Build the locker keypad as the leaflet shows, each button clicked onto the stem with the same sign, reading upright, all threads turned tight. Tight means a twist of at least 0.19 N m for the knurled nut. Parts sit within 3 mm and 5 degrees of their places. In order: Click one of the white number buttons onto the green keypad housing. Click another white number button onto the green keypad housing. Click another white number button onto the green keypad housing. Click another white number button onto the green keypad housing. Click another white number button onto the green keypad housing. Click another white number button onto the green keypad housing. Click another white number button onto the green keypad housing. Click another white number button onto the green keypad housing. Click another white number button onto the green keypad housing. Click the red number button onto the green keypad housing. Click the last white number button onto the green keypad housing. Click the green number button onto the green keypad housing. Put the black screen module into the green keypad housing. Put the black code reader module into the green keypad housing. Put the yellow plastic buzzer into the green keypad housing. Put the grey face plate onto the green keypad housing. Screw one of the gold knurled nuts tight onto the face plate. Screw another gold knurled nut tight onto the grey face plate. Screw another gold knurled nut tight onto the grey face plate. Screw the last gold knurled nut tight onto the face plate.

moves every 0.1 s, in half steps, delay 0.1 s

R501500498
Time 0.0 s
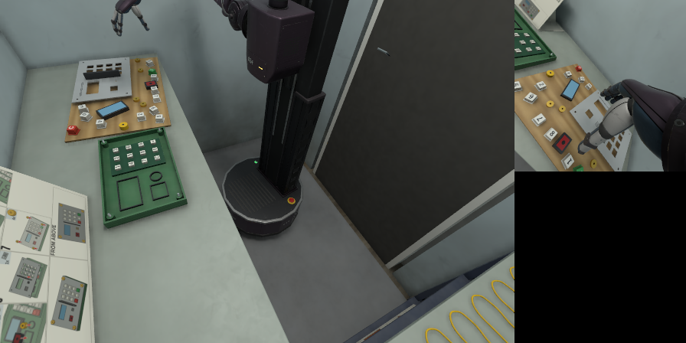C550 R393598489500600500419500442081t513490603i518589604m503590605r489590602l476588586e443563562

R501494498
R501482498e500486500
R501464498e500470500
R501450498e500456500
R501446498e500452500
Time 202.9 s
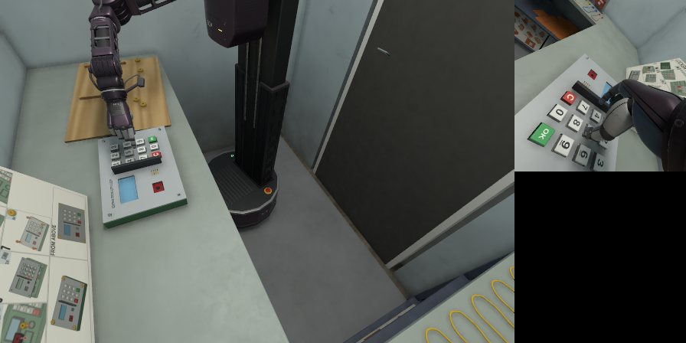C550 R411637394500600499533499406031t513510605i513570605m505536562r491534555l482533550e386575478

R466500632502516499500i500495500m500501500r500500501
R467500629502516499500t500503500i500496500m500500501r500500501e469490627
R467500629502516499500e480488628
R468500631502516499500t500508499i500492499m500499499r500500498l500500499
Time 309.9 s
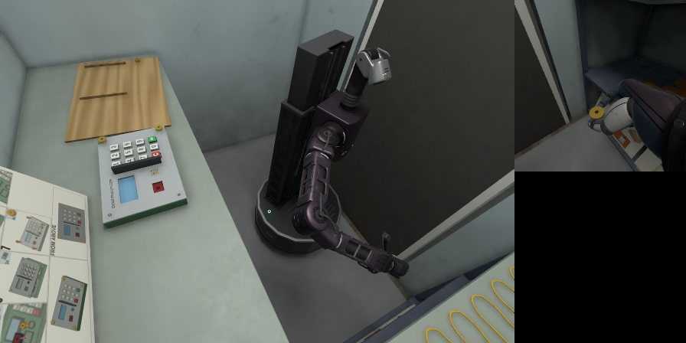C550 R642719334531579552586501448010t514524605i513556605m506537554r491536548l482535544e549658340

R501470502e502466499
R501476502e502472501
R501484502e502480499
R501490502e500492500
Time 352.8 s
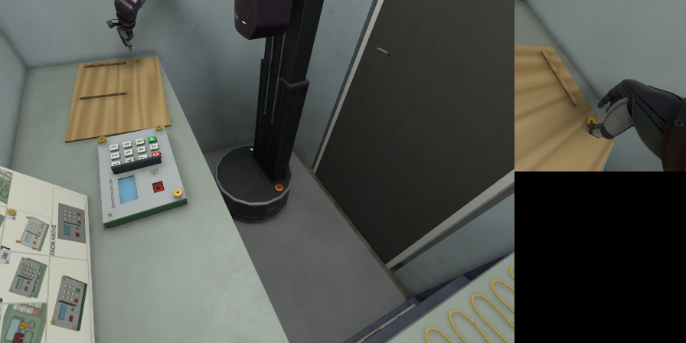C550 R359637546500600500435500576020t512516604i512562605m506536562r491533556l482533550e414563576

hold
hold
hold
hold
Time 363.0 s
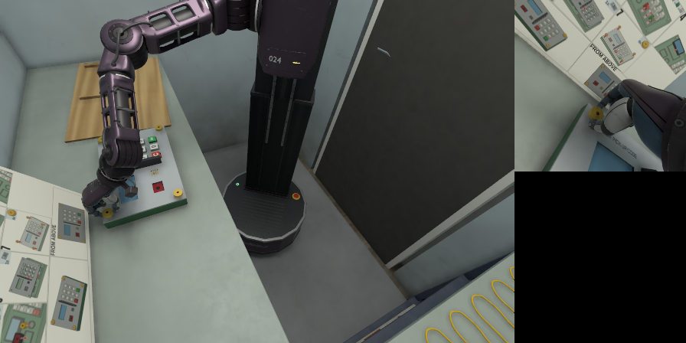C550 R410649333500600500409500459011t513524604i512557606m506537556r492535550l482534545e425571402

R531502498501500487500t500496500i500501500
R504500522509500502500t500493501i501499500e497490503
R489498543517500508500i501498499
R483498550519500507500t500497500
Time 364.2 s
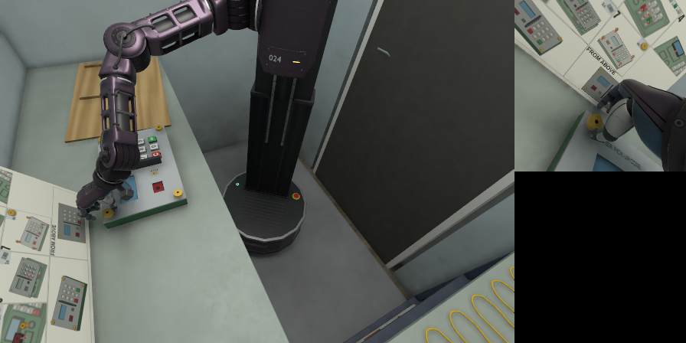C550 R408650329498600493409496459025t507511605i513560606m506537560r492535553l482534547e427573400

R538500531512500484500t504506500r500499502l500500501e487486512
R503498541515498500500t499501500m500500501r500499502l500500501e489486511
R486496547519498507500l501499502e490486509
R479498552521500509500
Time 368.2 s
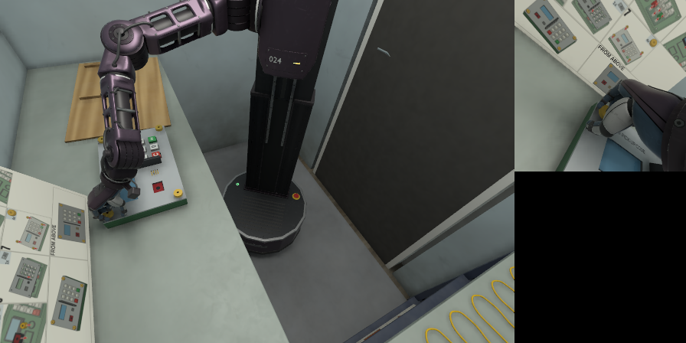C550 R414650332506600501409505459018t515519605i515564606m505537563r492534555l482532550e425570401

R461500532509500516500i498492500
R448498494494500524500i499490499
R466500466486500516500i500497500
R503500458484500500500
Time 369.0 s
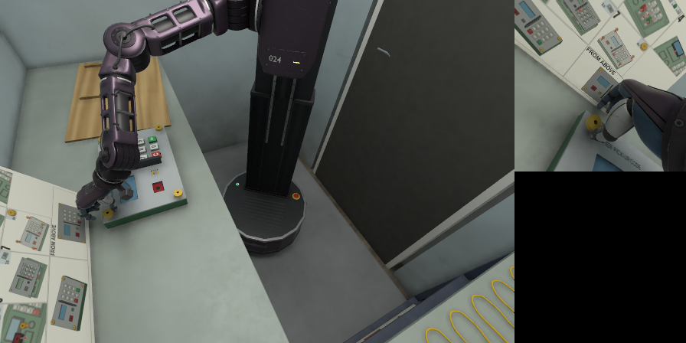C550 R407650328497600493409494459027t506509604i513560605m505537562r492534555l482532550e428573399

Rt508512499
Rt501503500
Rt498499500
Rt496497500
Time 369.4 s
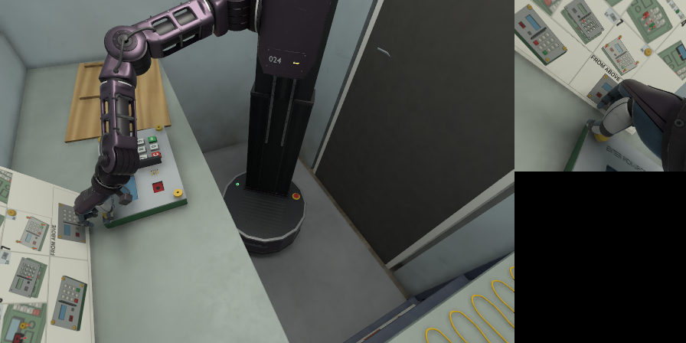C550 R407650326497600491409494460015t516521604i513560605m505537562r492534555l482532550e428573399

R509498502499500498500
R535500515505500488500
R558498530513500478500
R538498539517498485500
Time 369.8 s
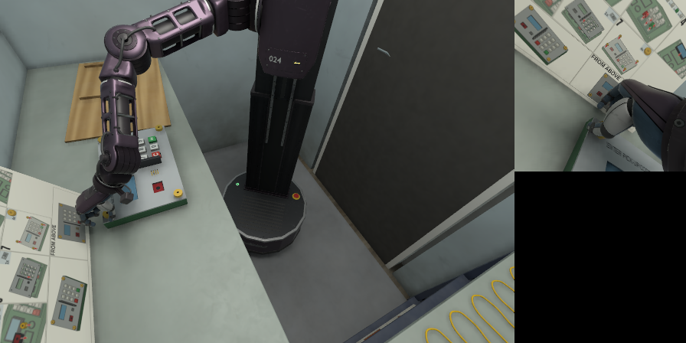C550 R411650328502600493409499460018t513518604i513560605m505537562r492534555l482532550e426572400

R503498541516498500500
R485500544518500505500
R479500552521502509500
R458500535511502516500i498493499
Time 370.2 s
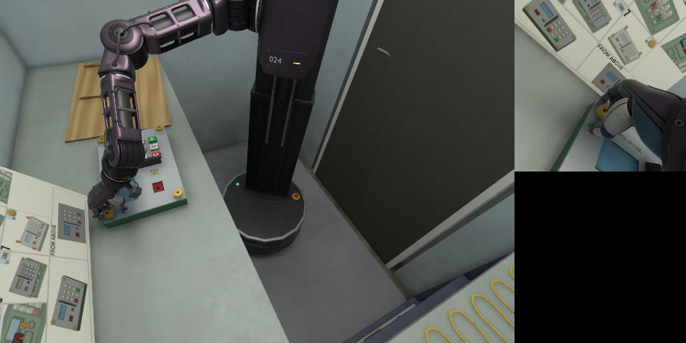C550 R413650334504600504409505459022t513518604i514569606m505537563r492534555l482532550e424570403

R445498497494500524500i499489499e509506489
R466498468486500516500i500496500
R502500456484500502500i500499500
R521500455481500493500i500501500
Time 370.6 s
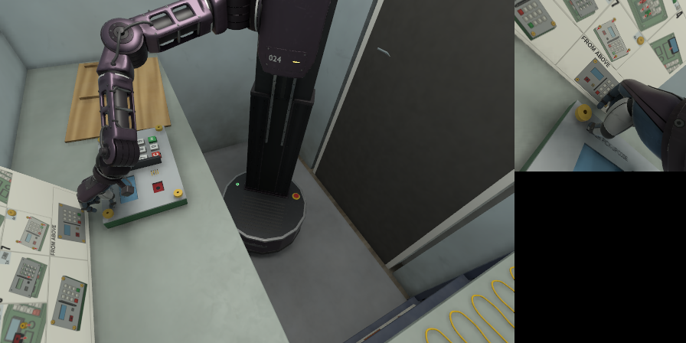C550 R405650334494600502409495459018t511518604i513559605m505537562r492534555l482532550e426571401

R523498456481500491500t505502501
R544498478491500484500t512506501
R557500505504500476500t513511501
R538500531512500484500t505506500
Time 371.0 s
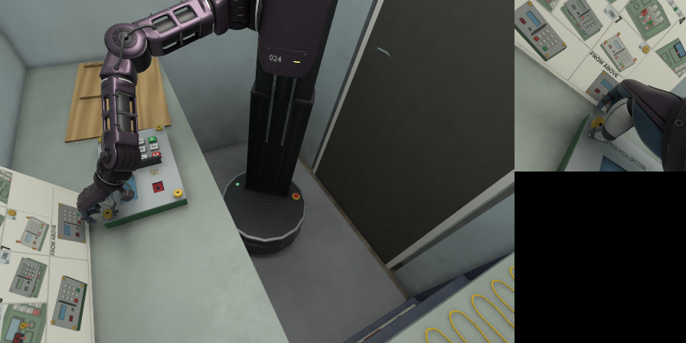C550 R410650328500600493409497459021t510514605i513560605m505537563r492534555l482532550e427572399

R501496541516500500500t500501500
R486496547519500507500t498499500
R479500552519500509500t498498500e490486509
R462500529509500516500t498499500i498491500
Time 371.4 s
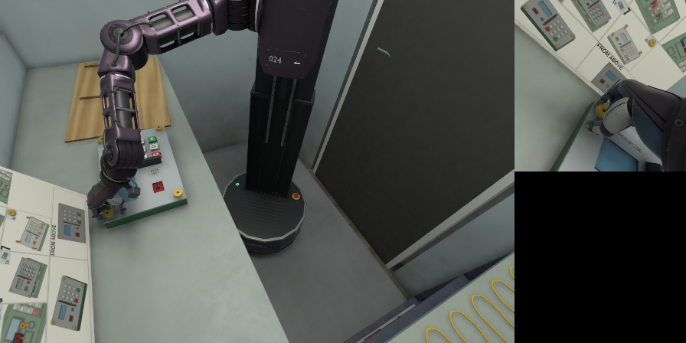C550 R412650335504600504409506459021t514519605i514569606m505537563r492534555l482532550e424570403

R446496494494500524500i499490500
R466498468486500516500i500497500
R501502458484500502500
R519500455482500495500i500501500
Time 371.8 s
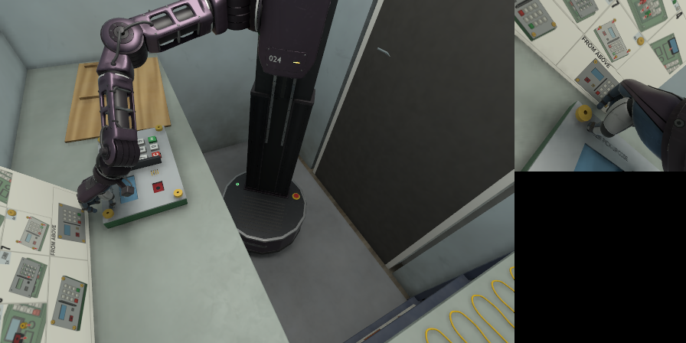C550 R405650334494600501409495459018t511518605i513559606m505537562r492534555l482532550e426571401

R525498456481500493500t505501500i500501500
R544498478491500484500t512505501
R559498504504500476500t515510500
R538500531514500484500t506507500
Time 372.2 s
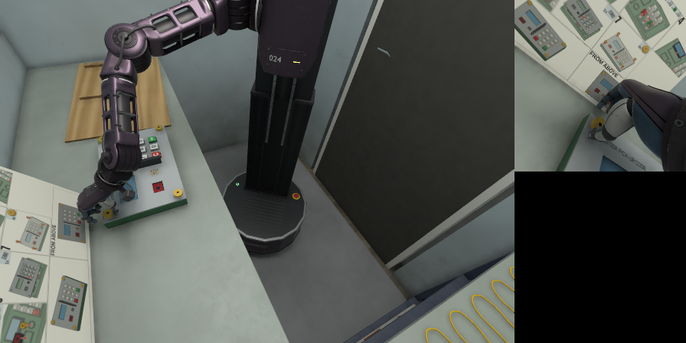C550 R411650328502600494409499459020t512516605i513560606m505537563r492534555l482532550e426572400

R503498541516500498500t500502500
R486498547518500505500t497499500
R479500552519500509500e489486513
R461498530509500516500i498491499
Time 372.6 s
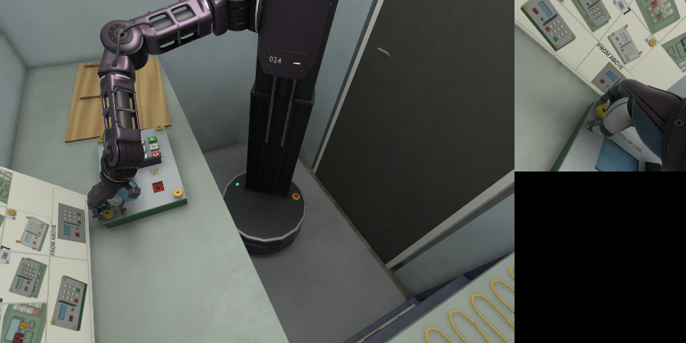C550 R413650333505600503409505459020t514520605i515568606m505537563r492534555l482532550e425571402

R446496494494500524500i499489499
R466500468486500516500i500496499
R503502458484500502500i499500500
R519500455482500495500i500501500
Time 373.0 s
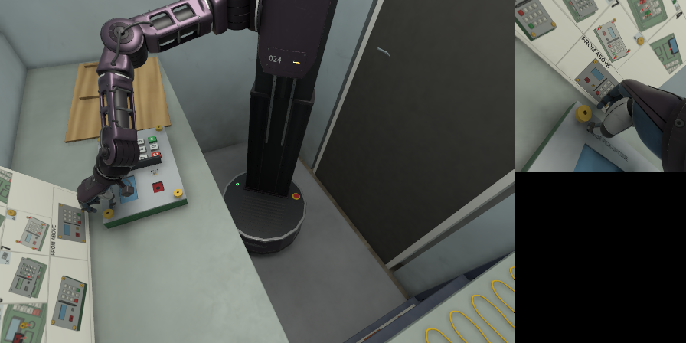C550 R405650334494600501409495459017t511518604i513559605m505537562r492534555l482532550e426571401

R523498456481500493500
R540496479491500484500t511506501
R554498508504500478500t513511500
R534500532515500486500t506507499
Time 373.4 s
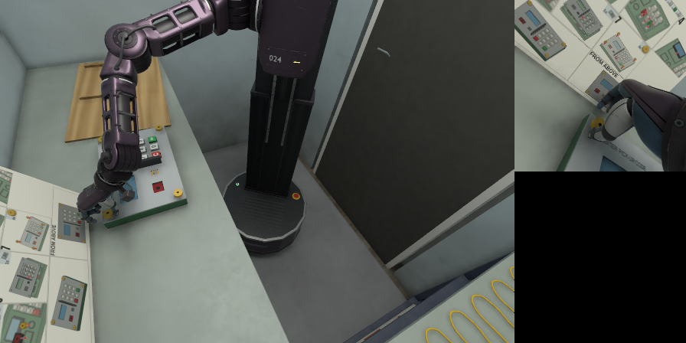C550 R409650328499600493409497459022t510514605i513560605m505537563r492534555l482532550e427573399

R504498538515500500500t500501500e492484508
R488498541516500506500t498499500e493486506
R483500544517500508500
R467498524508500514500i499492499
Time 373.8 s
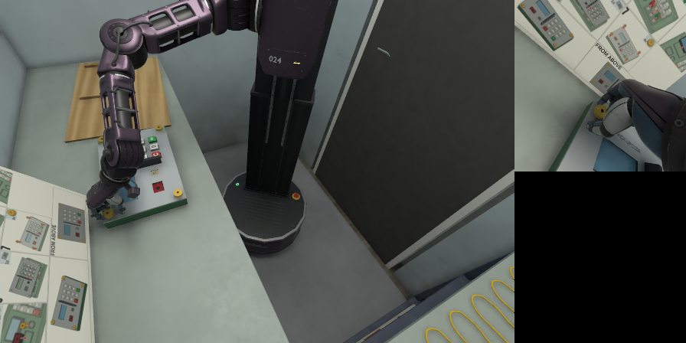C550 R412650335503600504409505459020t514519604i513567606m505537563r492534555l482532550e425569402

R455498494495500520500i499491499
R471500471487500514500i499497500
R502500464486500502500i499500500
R516498462484500494500i500501500
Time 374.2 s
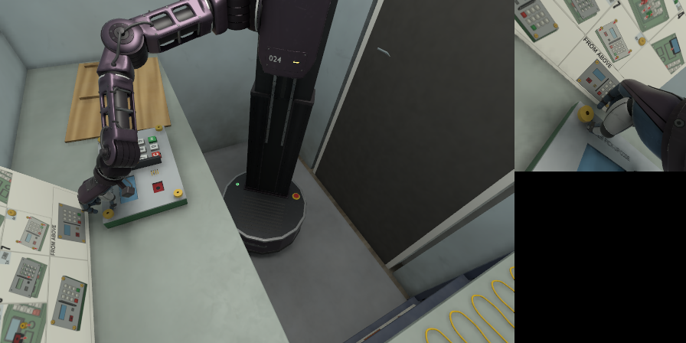C550 R405650334494600501409495459018t510517604i512559605m505537562r492534555l482532550e426571401

R522498461483500492500
R536498480492500486500t509506500
R551498504505500480500t510510500
R533500530513500486500t503505500
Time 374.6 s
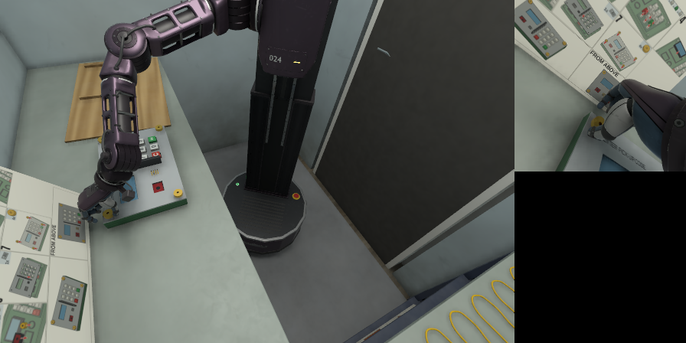C550 R411650329502600495409500459019t513517604i512560605m505537562r492534555l482532550e426572400

R504498536514500498500t499501500
R488498541516500506500t498499500
R485500544516500506500e491488511
R482500524504502507500i498495499
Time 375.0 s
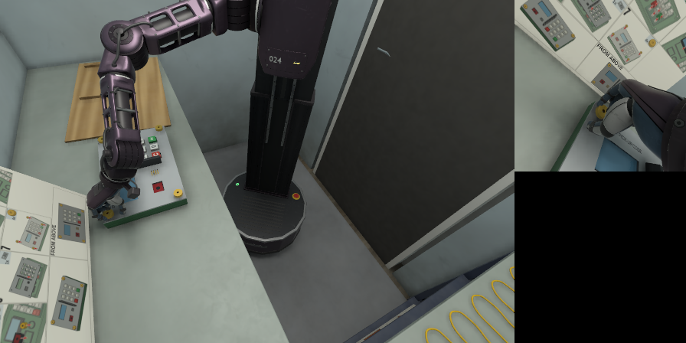C550 R413650333504600504409505458020t513519604i516567606m505537563r492534555l482532550e425570402

R481502497491502507500i497489499
R492498477489502505500i499491499
R499500482495500504500i500497500
R502500493i500501500
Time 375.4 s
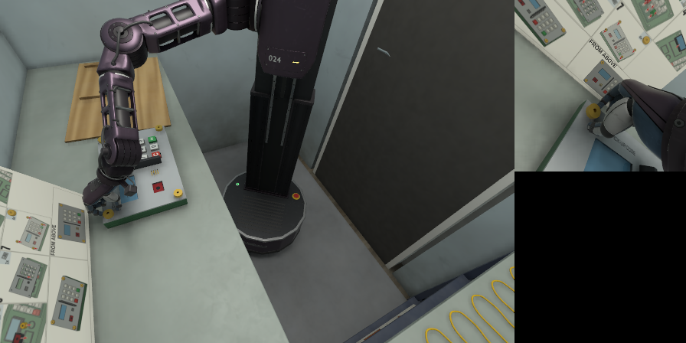C550 R410650333501600501409501460016t513519604i512558605m505537562r492534555l482532550e426571401

hold
hold
hold
hold
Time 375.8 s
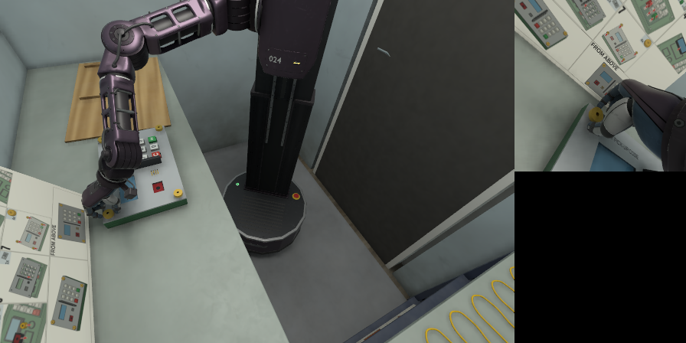C550 R409650333500600500409500459017t513519604i513560605m505537563r492534555l482532550e426571401

Rt500504500i500496500
hold
Rt500504500
Rt500504500i500496500
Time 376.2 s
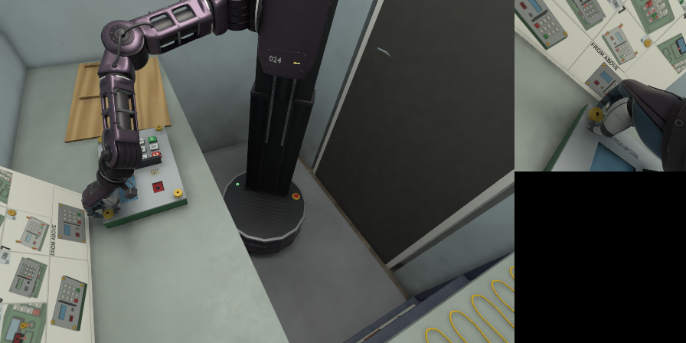C550 R410650333500600500409500459012t513522604i513557605m505537563r492534555l482532550e426571401

Rt500499500i500496500
Rt500507498i500493498
Rt502524491i503477491m500500498r500500498l500501498
Rt505539480i507464479m500500497l501500498
R503498503498508501500t506542475i509461475r500500497l501500498
R501498504496520499500t506542475i509461474m500500497l501500498
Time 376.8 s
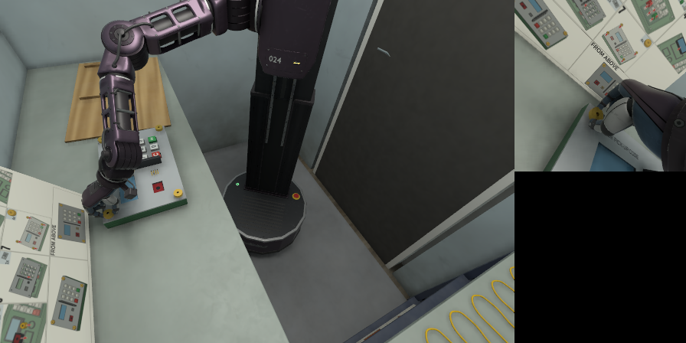C550 R410651333500600500408500460008t513525604i513554605m505537560r492534553l483533548e426571401

R501498504495530497500r500500498
R501498504495530497500i509460473m500500497r500500498l500500498
R501498504496528499500r500500498l500500498
R500498506496522501500
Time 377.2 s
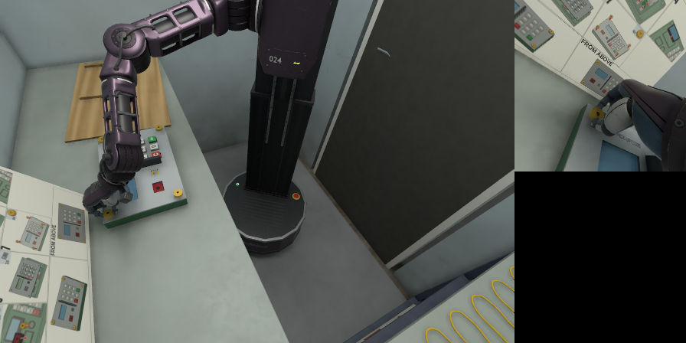C550 R410651333501600496402500478007t510526604i514555605m505537557r492534551l482533546e427572399

R500498506498516501500t510541475m500500498r500500498l500500498
hold
R502498506500504500500
Rt512541475i508460474m500500498r500501499l500501499
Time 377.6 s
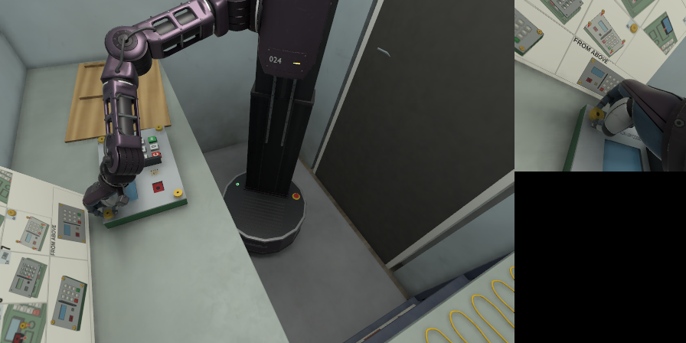C550 R410651333501600495401500485007t509526603i514554605m505537555r492534549l482533544e428573398

hold
hold
R500498506500506500500m500501499r499501499l500501499
R500498506498514501500
R500498506498518501500
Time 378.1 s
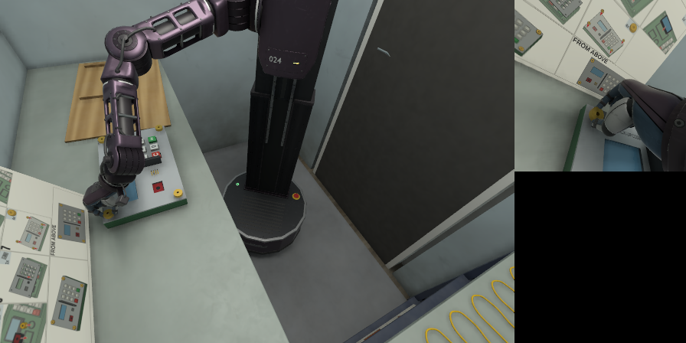C550 R410651333501600495401500487008t509526604i514554605m505537553r492535548l482534543e428573398

R500498506496520501500t513541474r500501499
R500498506498520501500e510498491
R500498506498520501500
R502498506498518501500
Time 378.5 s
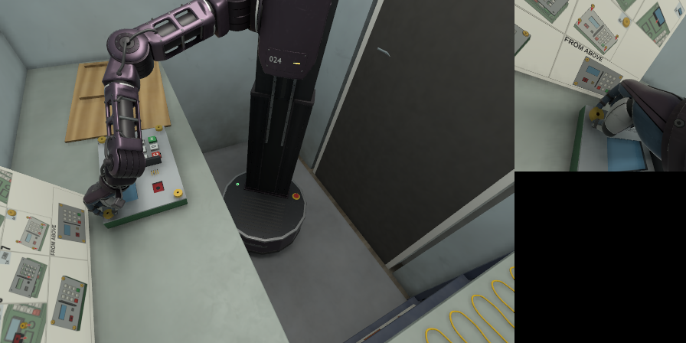C550 R410651333500600493400500500008t508526603i514554605m505538553r491536547l482535542e430573396

R500498506496518501500
R500498506496518501500t516541474
R500498506496520501500
R500498506498520501500
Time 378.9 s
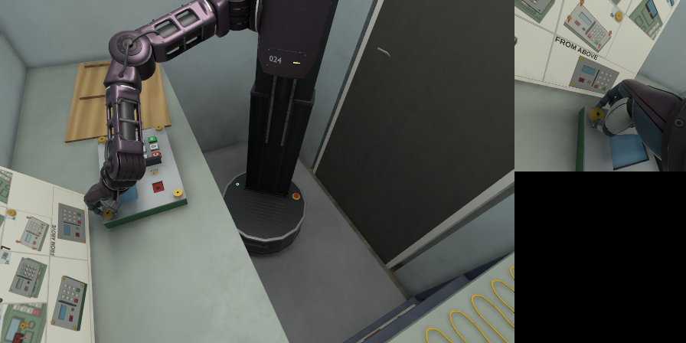C550 R410651333499599490401500511007t507526603i515554605m505538553r491536547l482535542e431574395

R502498506498520501500
R502498506498520501500t517541473i508461474
R502498508498518501500e509498489
R502498506498514501500e508496492
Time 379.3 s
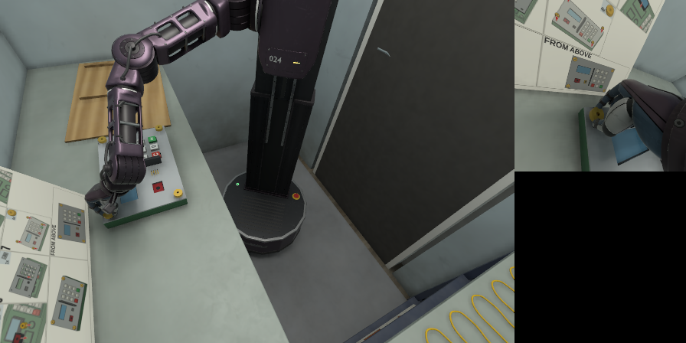C550 R410651333498599489403500523007t507526603i515554605m505538553r491536547l482535542e433575393

hold
Rt518541473i508461475
hold
hold
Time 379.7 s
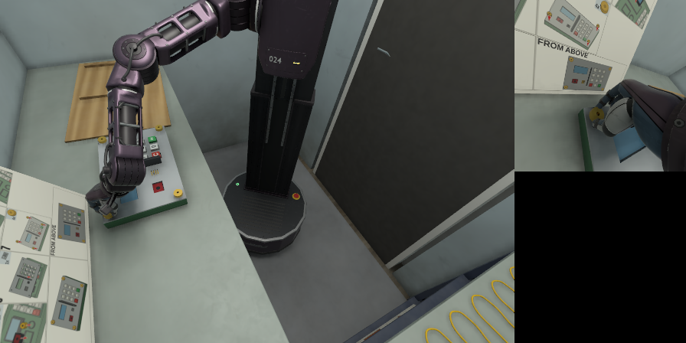C550 R410651333497599488404500526007t507526603i515555605m505538553r491536547l482535542e434575392

R501496504t511524491i502477491
R502496501t499500500i500499500
Rt500498500i499503500
R502490499t500496500i498505500
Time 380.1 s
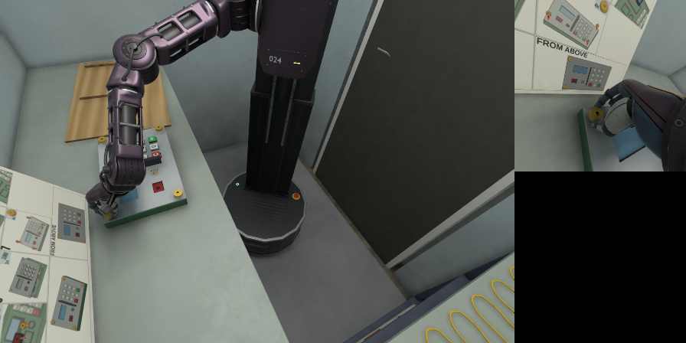C550 R410650333497599488404500527009t507525604i517555605m505538553r491536547l482535542e434575392

R502468499t502488500i499511500m500499502r500500501l500500501e494474500
R502440501t504474500i498525500m500499506r500497503l500499502e485448506
R506412507t504467499i498528499m500498506r500498505l500498505e480422510
R513398517t503476499i498521498m500499506r500499503l500499503e474410518
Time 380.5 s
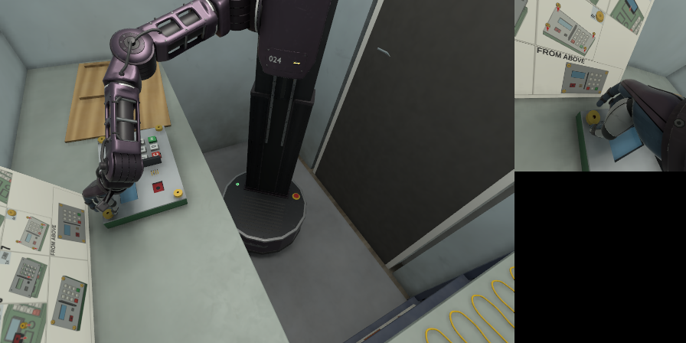C550 R410645333497599488404500527027t509513604i515568606m505537555r492535548l482535543e433570392

R530402539t502488499m500500504r500500502e472406533
R545424564r500501503l501500501e471410543
R559452585t501500500m500501502e475422544
R563478592r500501503e484436538
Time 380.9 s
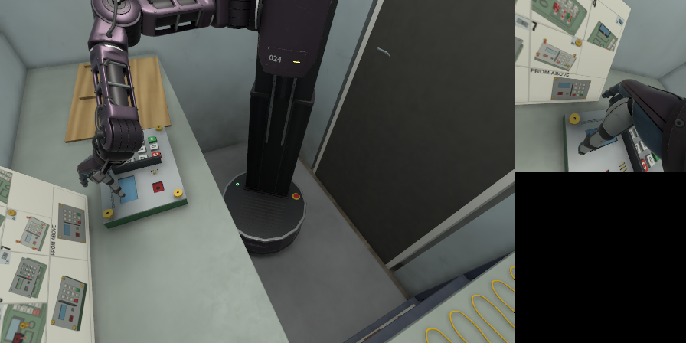C550 R416626341497599487404500527061t512489603i513589604m505536561r492534553l482533547e426549399

R558492581r500500502l500500501e491450527
R544498562l500500501e496470516
R530500539l500500501e498482509
R519500524r500499501l500500501e501486504
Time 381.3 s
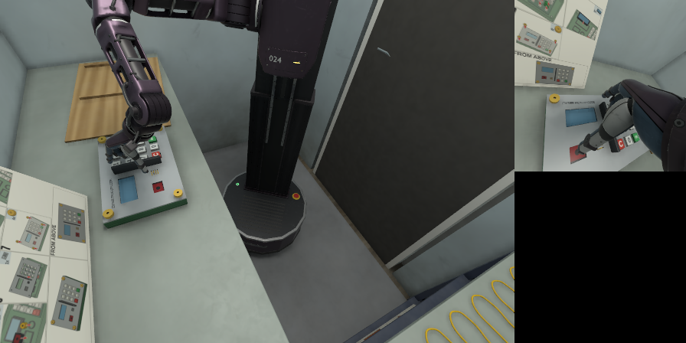C550 R425624355497599487404500527061t512489603i513589604m505537562r492534555l482533548e425542403

R511500511l500500501
Rl500500501
Rl500500501
hold
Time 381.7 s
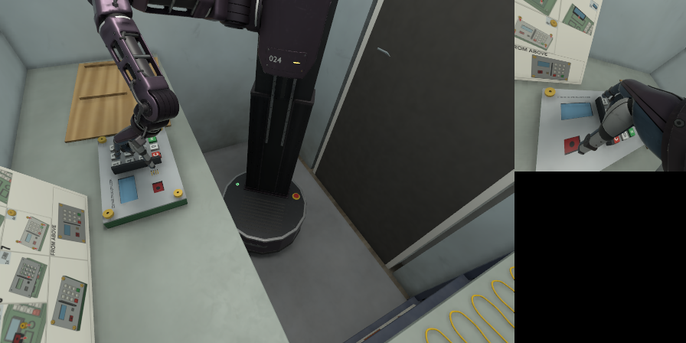C550 R427625357497599488404500527061t512489603i513589604m505537562r492534556l482533549e426541403

hold
hold
hold
hold
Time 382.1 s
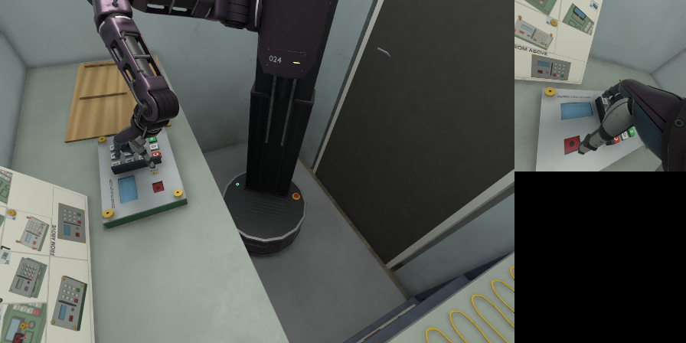C550 R427625357497599488404500527061t512489603i513589604m505537562r492534556l482533550e426541403

hold
hold
hold
hold
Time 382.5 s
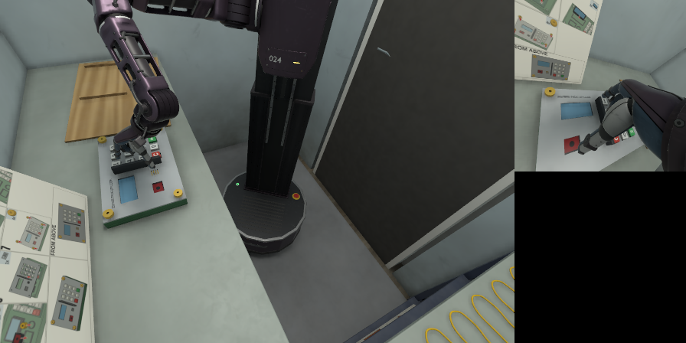C550 R427625357497599488404500527061t512489603i513589604m505537562r492534556l482533550e426541403

done
